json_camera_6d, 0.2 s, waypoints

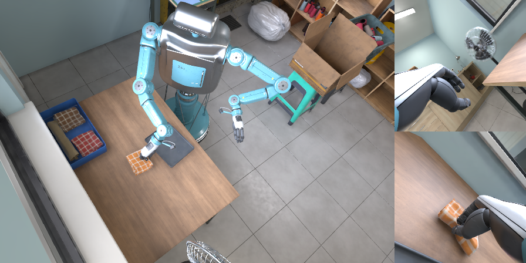R -285 154 1576, -23 53 82, -77 42 -49, 0, tips 14 35 125, 18 50 125, 5 50 125. L 232 44 1614, 1 93 38, -23 -36 90, 28, tips 15 -25 125, 21 -68 125, 4 -68 125. Base. Camera 1505, 13 -48 -87
{"right": {"position": [-0.285, 0.154, 1.576], "rotation": [0.603, 0.735, -0.310, -0.765, 0.423, -0.486], "gripper": 0.000, "thumb": [0.014, 0.035, 0.125], "index": [0.018, 0.050, 0.125], "middle": [0.005, 0.050, 0.125]}, "left": {"position": [0.232, 0.044, 1.614], "rotation": [-0.974, 0.099, -0.206, -0.228, -0.364, 0.903], "gripper": 0.028, "thumb": [0.015, -0.025, 0.125], "index": [0.021, -0.068, 0.125], "middle": [0.004, -0.068, 0.125]}, "base": [0.000, 0.000, 0.000]}

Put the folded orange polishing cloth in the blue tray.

{"right": {"position": [-0.285, 0.147, 1.563], "rotation": [0.603, 0.736, -0.308, -0.744, 0.379, -0.551], "gripper": 0.000, "thumb": [0.018, 0.059, 0.116], "index": [0.020, 0.034, 0.119], "middle": [0.005, 0.043, 0.122]}, "left": {"position": [0.233, 0.044, 1.614], "rotation": [-0.974, 0.099, -0.206, -0.228, -0.363, 0.903], "gripper": 0.028, "thumb": [0.015, -0.025, 0.125], "index": [0.021, -0.068, 0.125], "middle": [0.004, -0.068, 0.125]}, "base": [0.000, 0.000, 0.001]}
